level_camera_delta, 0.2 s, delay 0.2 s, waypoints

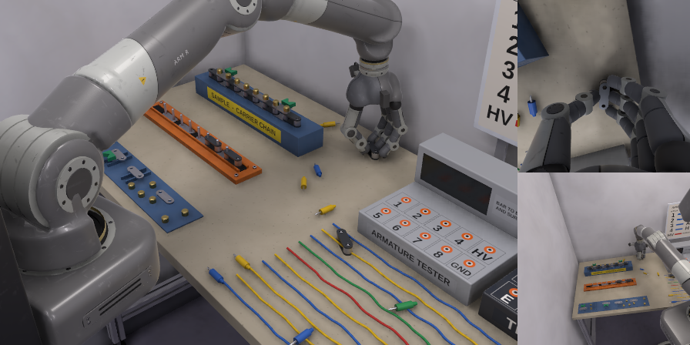R 231 728 1214, 5 100 1, 96 -5 26, 13, tips 0 -18 175, 30 14 177, 0 18 179, -30 15 177. Camera 1557, -1 55 84, 100 3 0

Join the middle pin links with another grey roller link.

R469429507500500500488t500508497i500498499m500493498r500497499
